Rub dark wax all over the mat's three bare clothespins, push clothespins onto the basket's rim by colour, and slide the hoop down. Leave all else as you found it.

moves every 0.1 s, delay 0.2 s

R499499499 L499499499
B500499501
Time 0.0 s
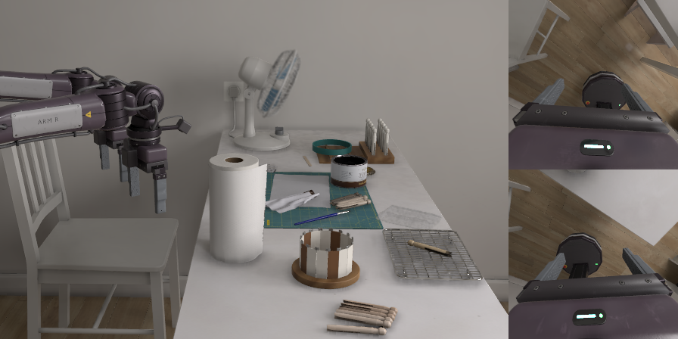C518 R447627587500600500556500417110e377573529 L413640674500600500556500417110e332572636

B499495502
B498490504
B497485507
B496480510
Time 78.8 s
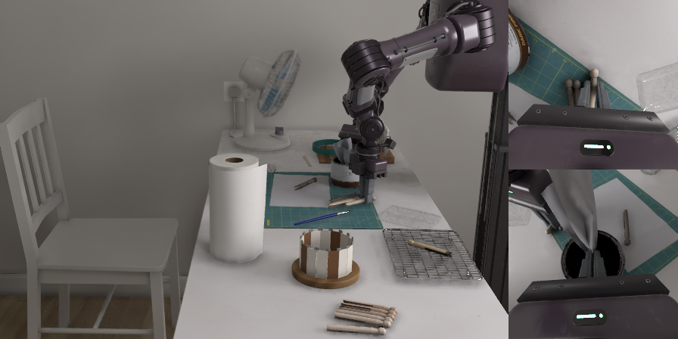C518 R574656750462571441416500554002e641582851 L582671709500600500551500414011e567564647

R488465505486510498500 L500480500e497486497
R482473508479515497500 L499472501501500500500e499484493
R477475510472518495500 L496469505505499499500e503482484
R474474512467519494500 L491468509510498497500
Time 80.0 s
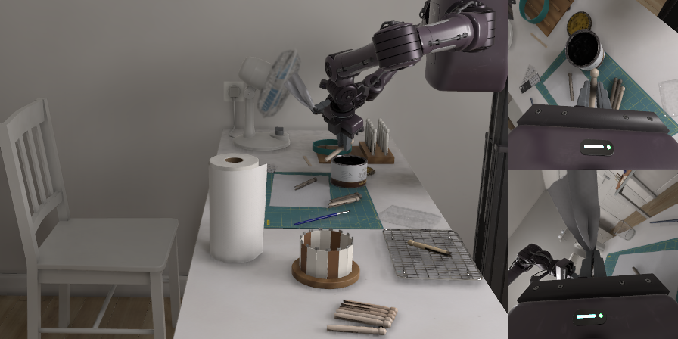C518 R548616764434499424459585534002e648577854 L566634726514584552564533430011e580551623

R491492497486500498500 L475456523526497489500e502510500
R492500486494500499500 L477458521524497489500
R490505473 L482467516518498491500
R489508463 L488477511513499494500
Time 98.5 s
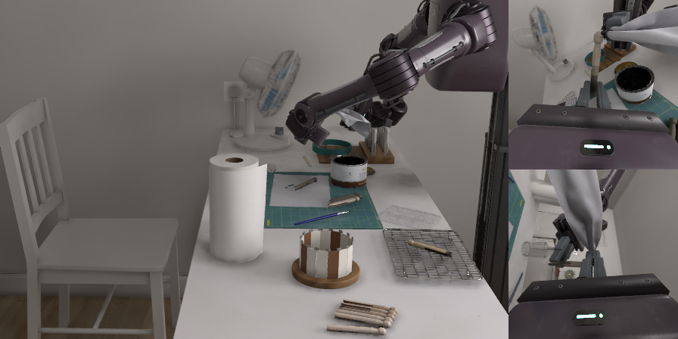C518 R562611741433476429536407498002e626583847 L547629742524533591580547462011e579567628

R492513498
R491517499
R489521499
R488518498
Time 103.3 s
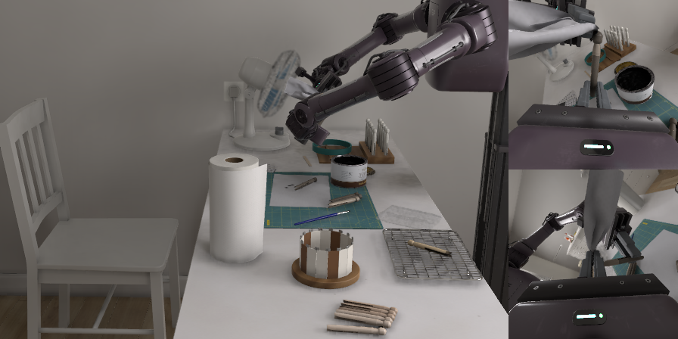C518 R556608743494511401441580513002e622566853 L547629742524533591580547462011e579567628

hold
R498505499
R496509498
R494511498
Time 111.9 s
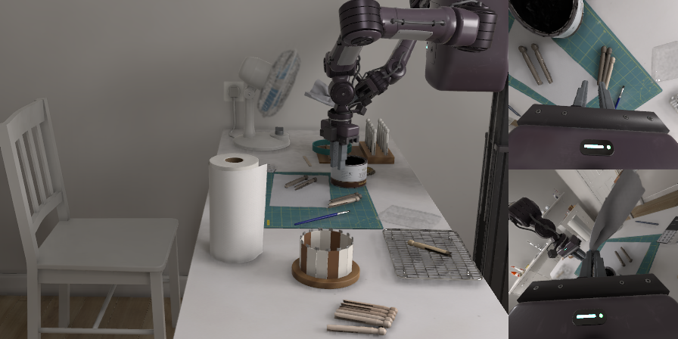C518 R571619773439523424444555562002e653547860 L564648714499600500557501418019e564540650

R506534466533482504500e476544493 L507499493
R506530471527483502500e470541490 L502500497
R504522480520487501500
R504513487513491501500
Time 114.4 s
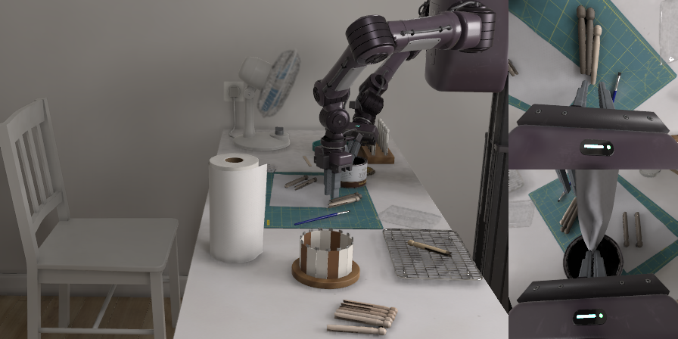C518 R574657750463571441416500554002e638580852 L556665698501600500552500414019e568550641

R504503498 L503508501
R507502496 L505504502
R507502496 L506501503
R503502499 L507500504500499500481
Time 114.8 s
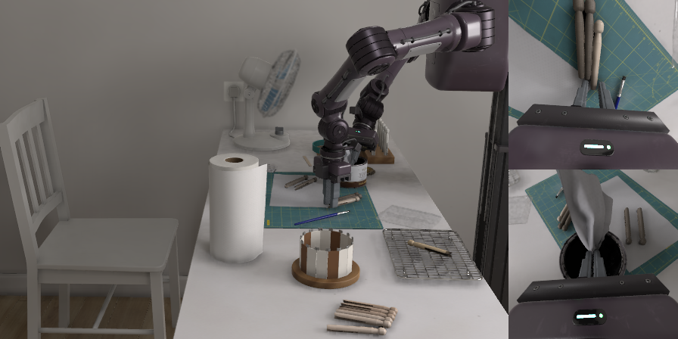C518 R575660750462571441416500554002e638581851 L556671698500600500552500414019e569556641

R497502504 L505500503
R491502507
R491502507
R495502504
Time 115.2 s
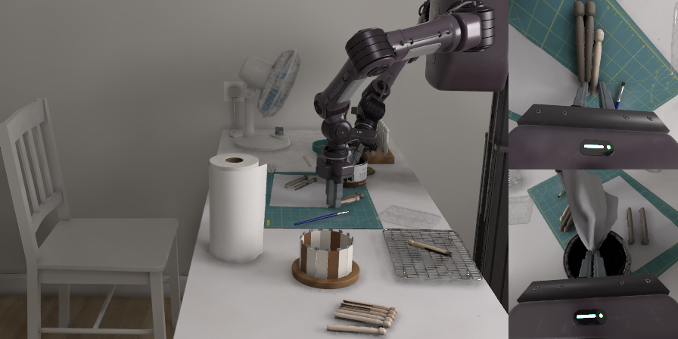C518 R576660749462571440416500554002e638581851 L558671700500600500553500415019e568557642

R501502500
R507502497
R511502494
R511502494
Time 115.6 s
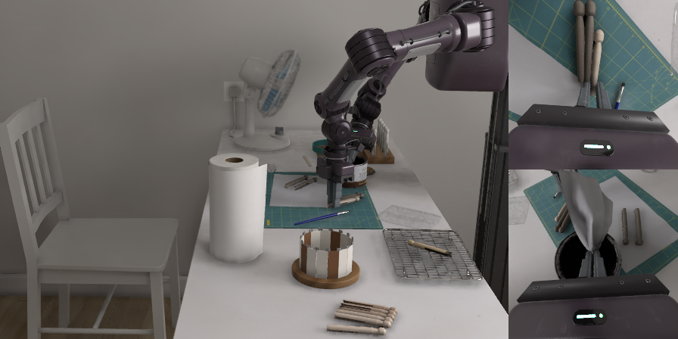C518 R573660751462571440416500554002e638581851 L558671700500600500553500415011e568557642

R506502497
R500502501 L501499499
R497499503 L501495499
R496494504 L501489500
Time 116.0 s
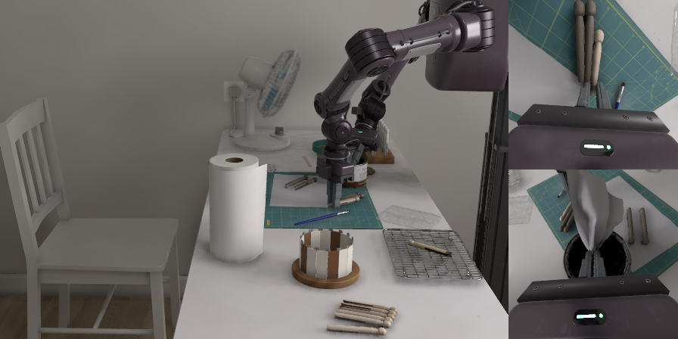C518 R576660749462571440416500554002e638582851 L558671700500600500553500415011e568557642

R498479502 L501480501
R500464500 L500473502502500500500
R500456501497500499500 L499471507507499498500
R497454503492501497500 L498474515512498496500
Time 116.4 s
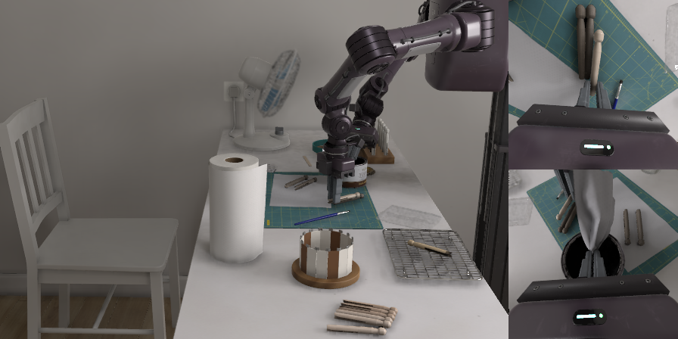C518 R574656750462571441416500554002e638579852 L558667700500600500553500415011e569554640

R492456508485501493500 L495476526519496494500
R488458513479501489500 L492477534526494492500
R485457517473500485500 L491476538530494490500
R483454520470499482500 L490473540532494489500e513510485
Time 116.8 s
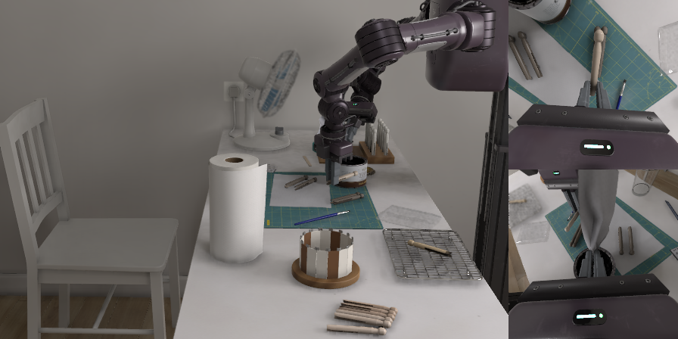C518 R572636752465565433417512554002e640569857 L557655707505598518556512418011e573551632

R482453522470498480500 L489471541533494488500e509513491
R482454521471496480500 L490471540532495488500
R483461512475495482500 L491471537531496487500
R484470501481495485500e480516494 L490472534529496488500
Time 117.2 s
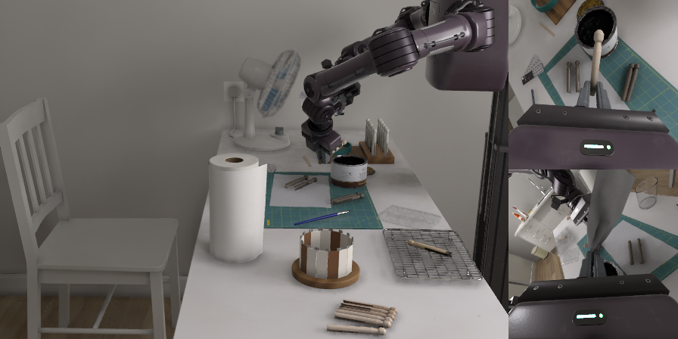C518 R566619760478543412424548543002e643561859 L553645722515581556566534433011e578555625

R484485483488496490500 L493478526523497490500
R484498468493498495500 L496484518516498493500
R487505463 L498491509509499496500
R490506465 L500496503504500498500
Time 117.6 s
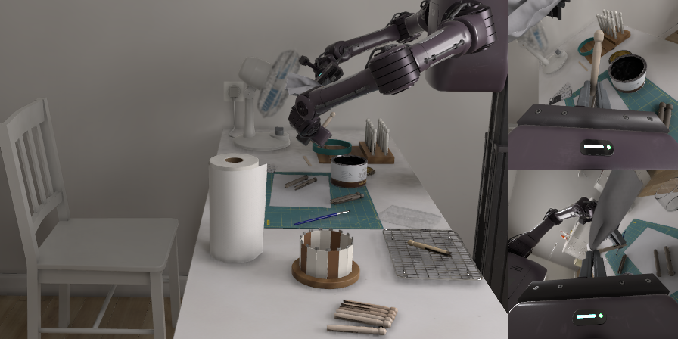C518 R558604763492515402438577517002e635568856 L548633739523545586577546455011e580565627

R493505475
R497503486
R499501495
hold
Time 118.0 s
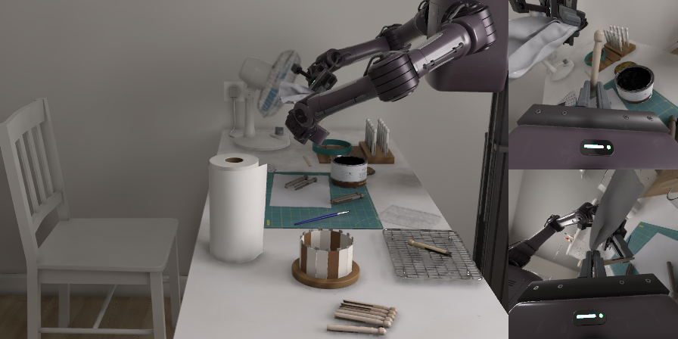C518 R552606748494511401440579513002e626577851 L547629742525533591580546462011e580568628

hold
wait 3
L501499500
R502499499
R506498497
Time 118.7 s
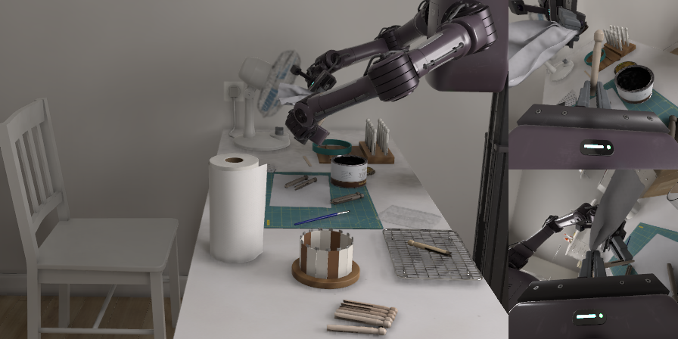C518 R551607746493511401440579513002e625578850 L547629742525533591580546461011e580568628

R510498495
R513500496
R514503497
R509505498
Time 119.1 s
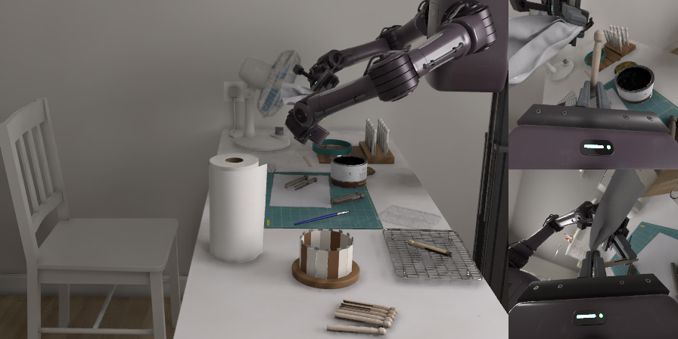C518 R554606745493511401440579513002e626578850 L547629742525533591580546461011e580568628

R502507498
R496509498
R493512497
R493514497
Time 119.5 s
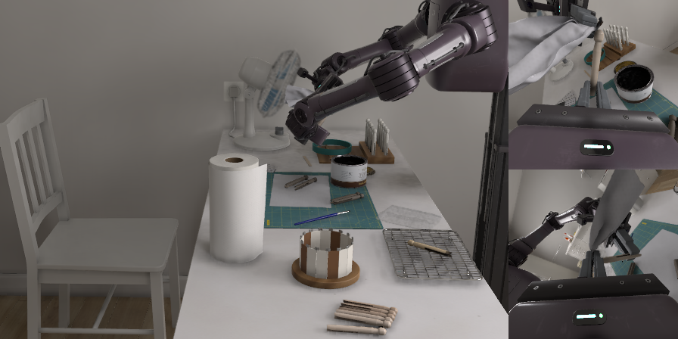C518 R556609744493511401440579513002e628578851 L547630742524534591580547461011e580568628

R492517497
R490520497
R489521496
R491517496
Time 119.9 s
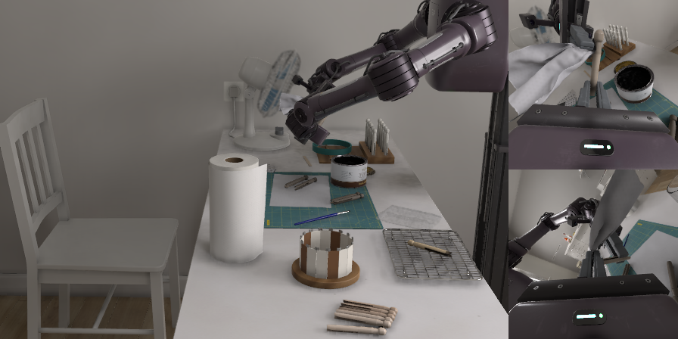C518 R552615743493511401440579513002e625581848 L548629742525534591579547461011e580568628

R494509497501500500500
R495498499500502500500
R495489501498505499500
R501483505492514497500e524498510
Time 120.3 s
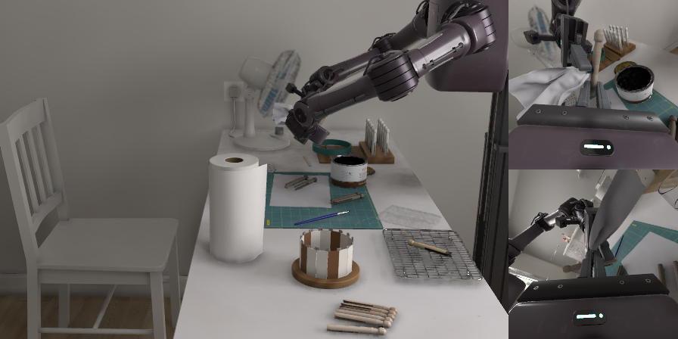C518 R547620742493511401440579513002e620584844 L547629742525533591580547461011e580568628

R511482508485524496500e546500515
R517481511481530495500
R518480513478531495500
R517483512480527496500
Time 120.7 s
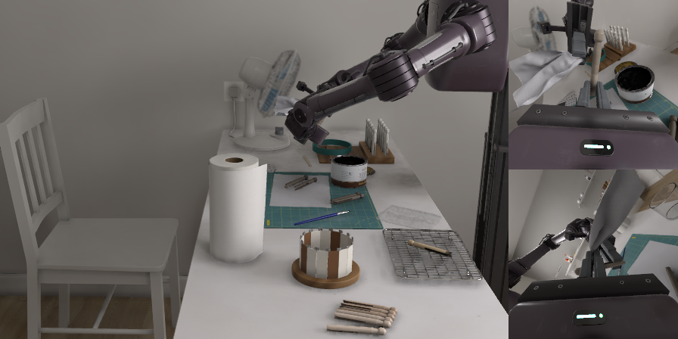C518 R549614744467498406448584516002e631584848 L547629742525533591580546461011e580568628

R514488509484522498500
R511495503489514499500
R509502495
R504507493
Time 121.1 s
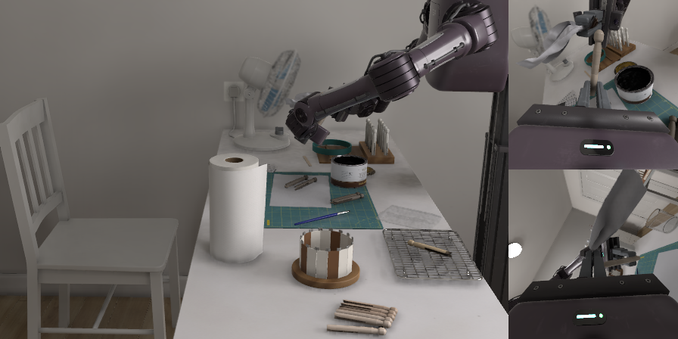C518 R556607749435478427457590510002e650588848 L547629742524533591580546462011e580568628

R497511495500500500500
R492514496
R490518496
R488523495
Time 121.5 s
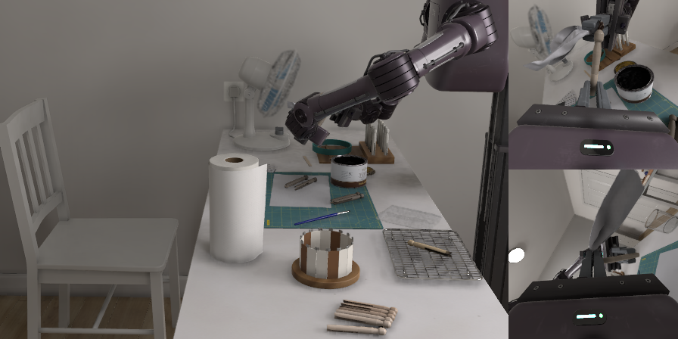C518 R556610747433475430457590508003e652592845 L547630742524534591580546461011e580568628

R487523494
R489518495
R494511498
R496502503502500501500
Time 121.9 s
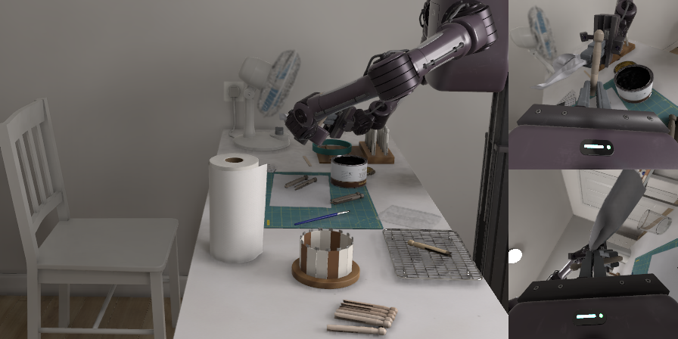C518 R549620745433475430458590509002e649598840 L547630742525534591579547461011e580568628

R497494509504501503500
R503491512511504511500
R515491509520507522500
R524492508528510531500
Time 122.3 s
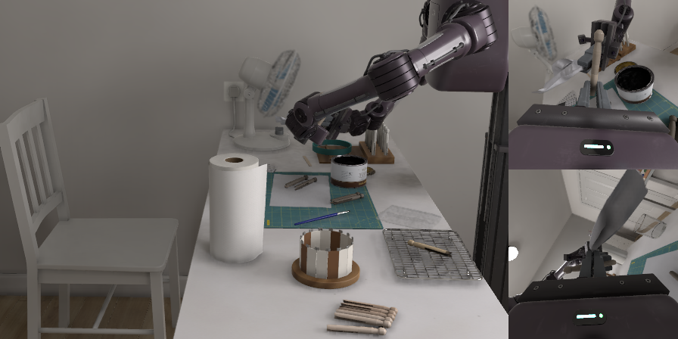C518 R547620748433476429454588514002e648599839 L547629742525533591580546461011e580568628

R529491508534512537500
R531491508537513540500
R531492508537513540500
R527493505537514540500
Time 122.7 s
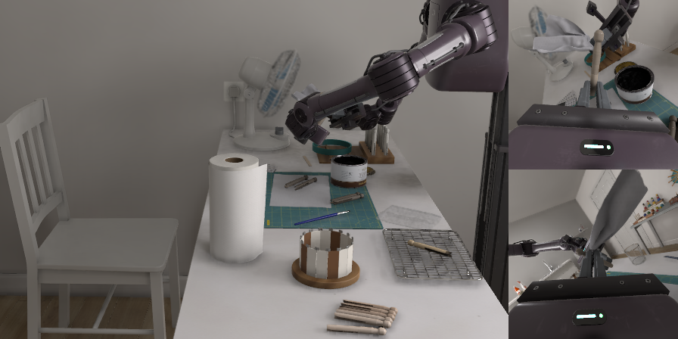C518 R556617751433476429429550550002e650591846 L547629742525533591580546461011e580568628

R521493500538514541500
R512495492538513541500
R503497485537513540500
R498497481537513540500
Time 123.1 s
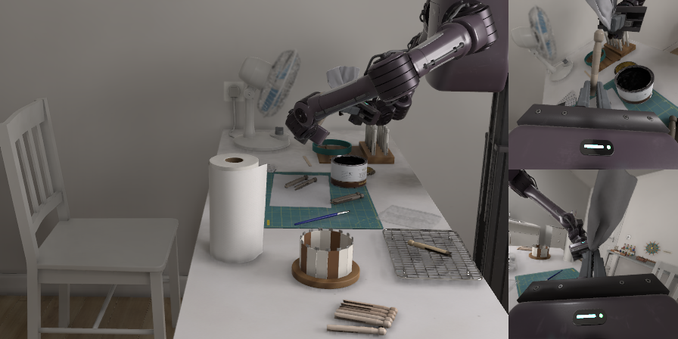C518 R569613753433477429441458569002e653582851 L547629742525533591580546461011e580568628

R497498480538513541500e487511494
R497498481537513539500e486511493
R497498482534513536500e489510493
R497498486526509528500
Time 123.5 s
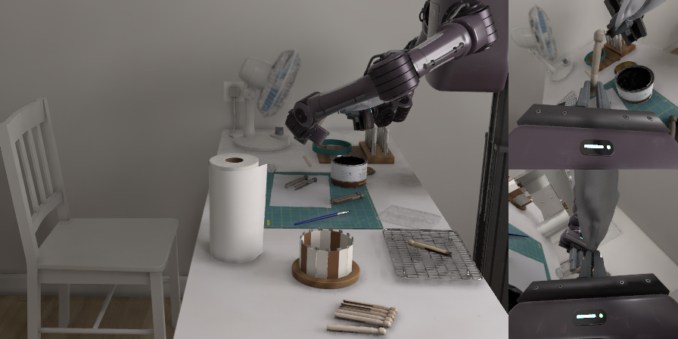C518 R567613745434476429497406535002e649586849 L547629742525533591580546461011e580568628

R497498492516506518500
R494497498508503509500
R490495503503501503500
R490497505
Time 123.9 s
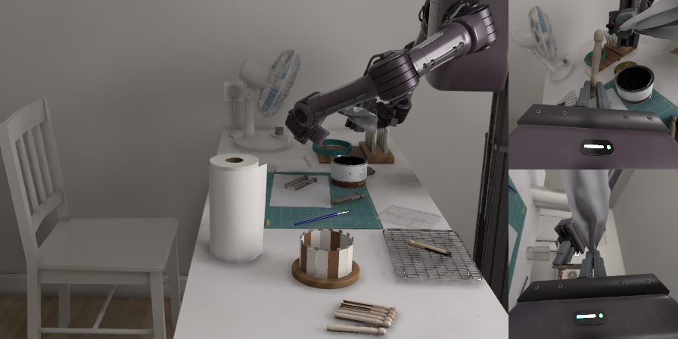C518 R566612740433476429534406501002e645590847 L547629742525533591580546461011e580568628

R493501503
R495505500
R493509499
R492512499
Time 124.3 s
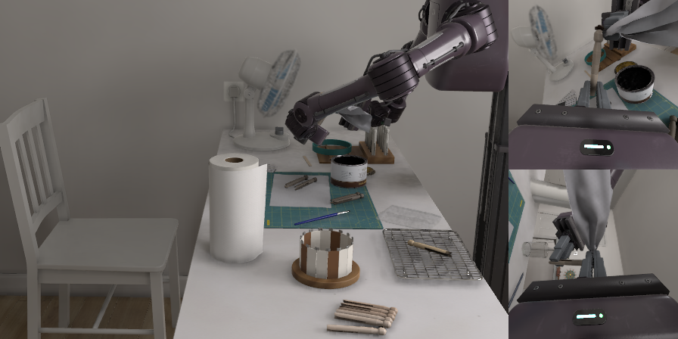C518 R561611741434476429535406499002e644589847 L547629742524534591580546462011e580568628

R491514499
R489516498
R486521497
R488518497
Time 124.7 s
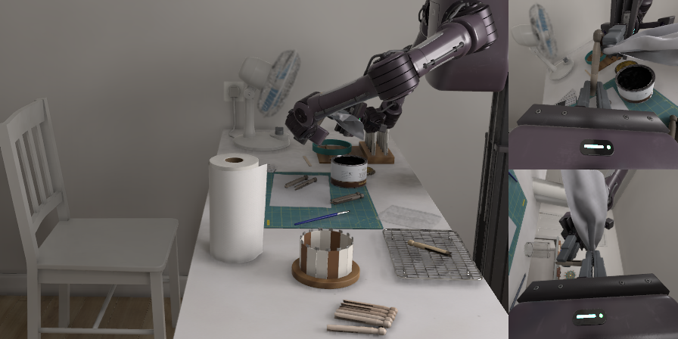C518 R558617740434476429535406499002e642593844 L547629742524534591580546462011e580568628

R492513497
R499507495501500500500
R509502492502498500500
R516495495507491501500
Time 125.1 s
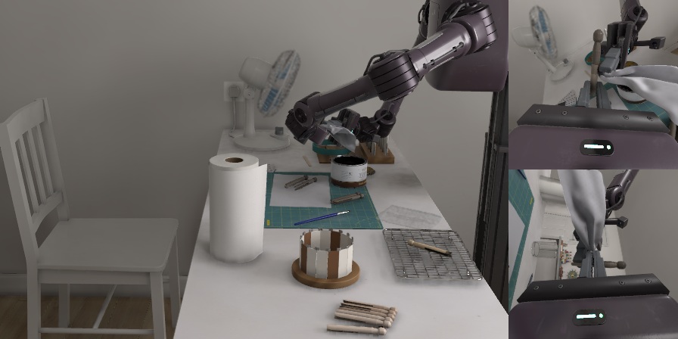C518 R553624739434476429535406499002e640598839 L547629742524533591580546462011e580568628

R517488502514481503500
R518483509520472505500
R519481514522467505500
R517482516520469505500
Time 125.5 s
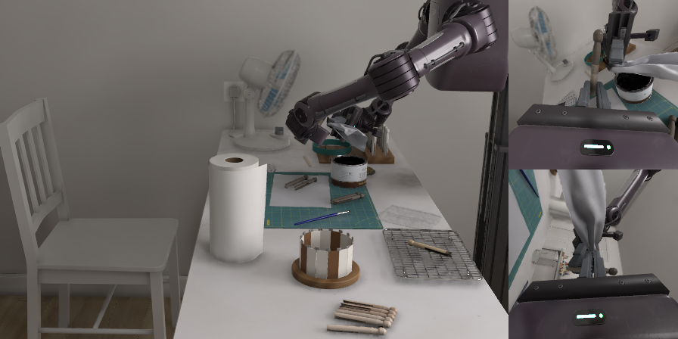C518 R560621738450486415538408492002e638590845 L547629742524533591580546462011e580568628

R514484514516474505500
R506486509510482503500
R496489503505492501500
R491497499
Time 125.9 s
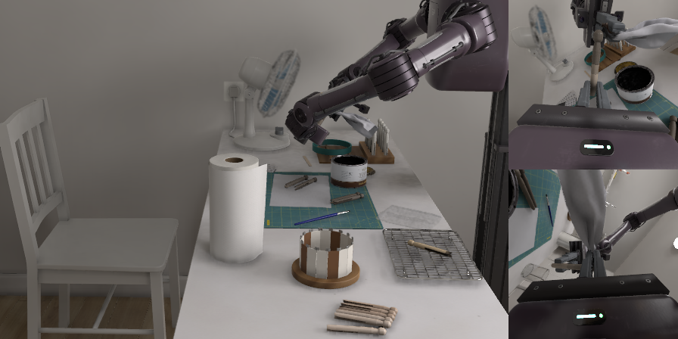C518 R565614744489509401550414487002e632571855 L547629742525533591580546461011e580568628

R491505498
R491512497
R489516497500500501500
R486520497
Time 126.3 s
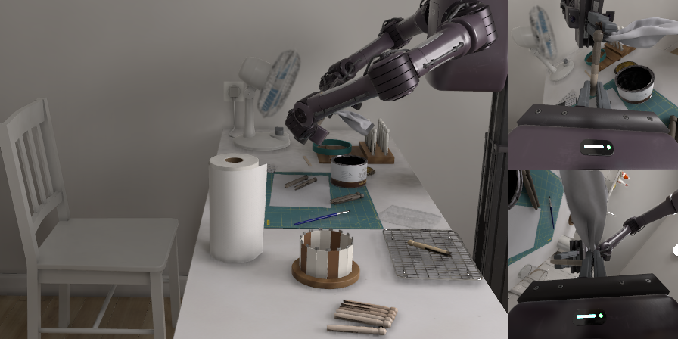C518 R562614744494511401550415487002e628571854 L547629742524534591580546462011e580568628

R485522496
R488519496
R493513497
R497506498
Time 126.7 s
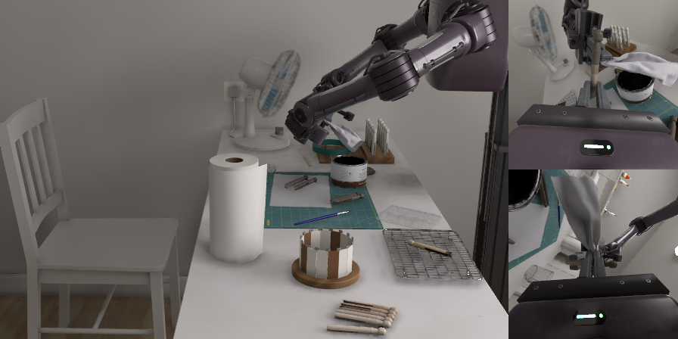C518 R557622743494511401551415487002e622576850 L547629742524533591580546462011e580568628

hold
hold
R501499500
hold
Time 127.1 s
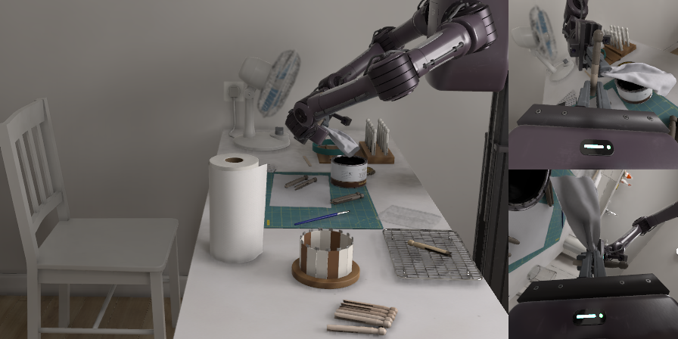C518 R555626742493512401551415487002e620578848 L547629742524533591580546462011e580568628

R502500500
R509500500
R518498502
R523487506 L501499500
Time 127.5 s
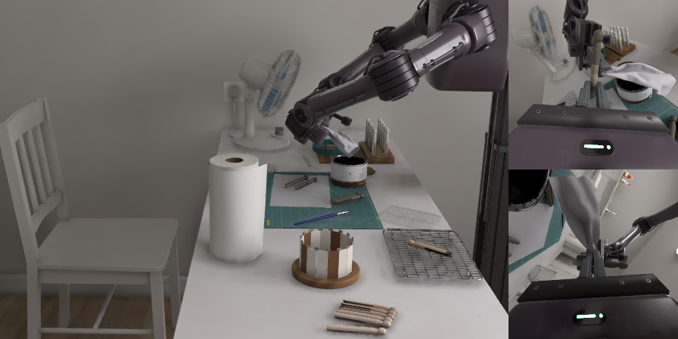C518 R555626742493512401551415487002e620578848 L547629742525533591580546462011e580568628

R522476509
R518477508
R512483505
R506491502
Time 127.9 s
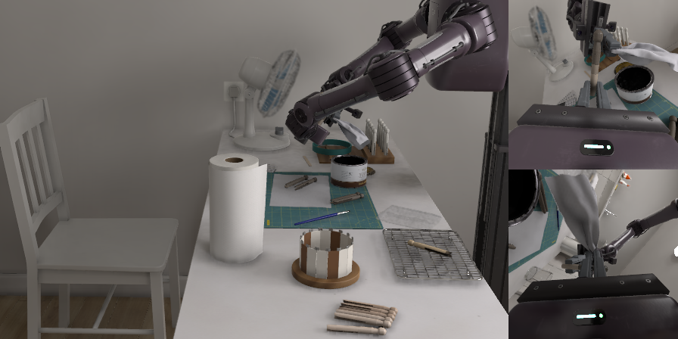C518 R563620745493512401551415486002e627573853 L547629742525533591580546461011e580568628

hold
hold
hold
hold
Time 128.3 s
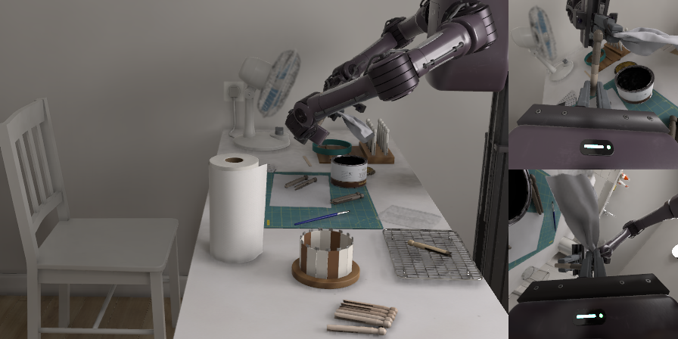C518 R566616746493512401551415487002e630570855 L547629742525533591580546461011e580568628

R503498505
R505496512
R509493523 L500500500
R513491533 L499502500497500501500
R516489542 L496508502491500502500
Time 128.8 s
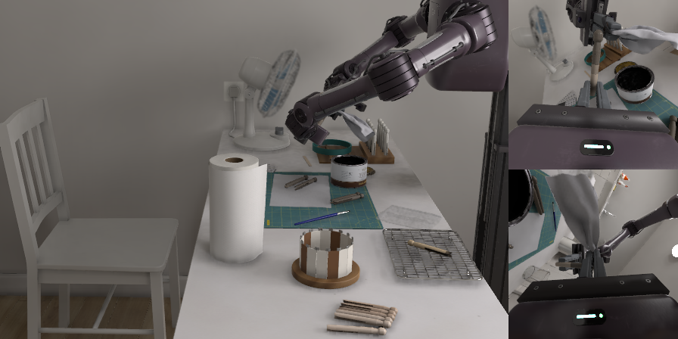C518 R567615749493512401551415486002e632568856 L547629742525533591580546461011e580568628

R517487547 L492515504485499503500
R517487549 L486523506478499505500
R517488548 L482529507471499506500
R516488544 L479531507468498507500
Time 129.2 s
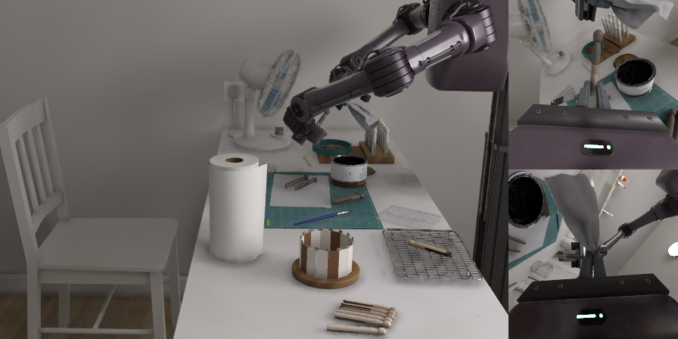C518 R573611767493512401551415486002e644557860 L545633743523545586579543456011e576565631

R515489539 L478532505467498508500
R511492528 L479531503466498508500e476481568
R507495517 L479529503466498508500
R504497507 L479526503469498508500
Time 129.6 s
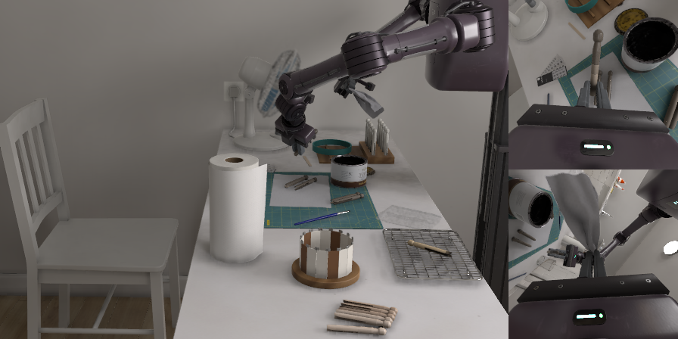C518 R579606785493512401551415486002e654545860 L537645746516577562577529443011e565558650

L482524502473498507500
R501499499 L487520501479498506500
R501499498 L492517501486499504500
L497516500493500502500
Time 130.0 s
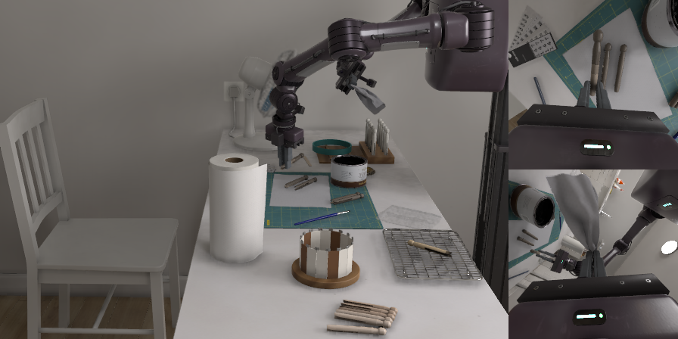C518 R582605792493511401551415487002e656543860 L526659748504599513576506435011e562555684

L501516499
L502515499
L502512499
L501507499
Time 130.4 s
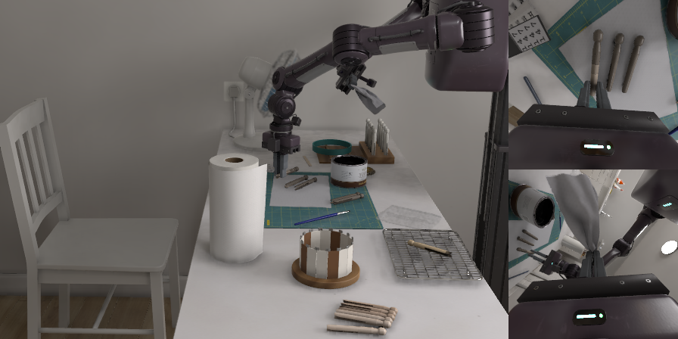C518 R582605792493512401551415487002e656543860 L523667749500600500577500436011e566561699

L502503499500499500511
hold
hold
hold
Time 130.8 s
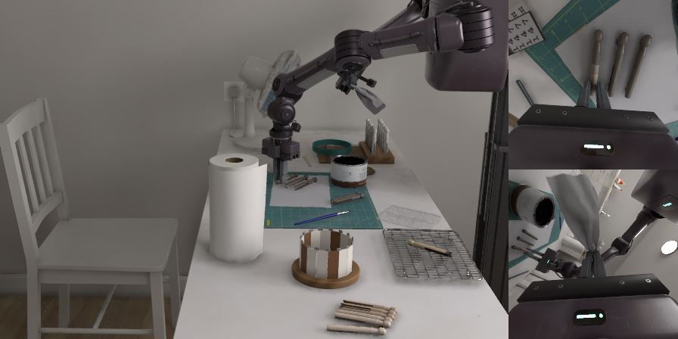C518 R582605792493512401551415487002e656543860 L523671749500600500577500436011e568564701

hold
L501496499
L503493501
L508495507
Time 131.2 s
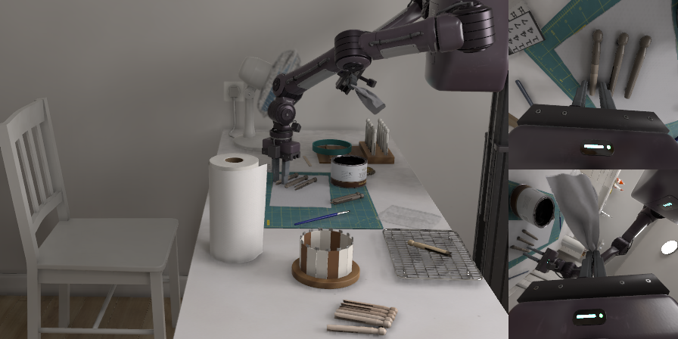C518 R582605792493512401551415487002e656543860 L523671749500600500577500436022e568564701

L514498513
L518499518
L519499519
L515501515
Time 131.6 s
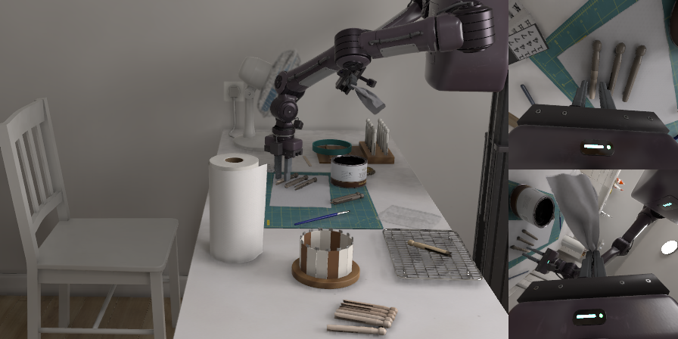C518 R582605792493512401551415487002e656543860 L525669752500600500577500436022e568563702

L510502508
L505502502
L502502500501500500478
L501502499
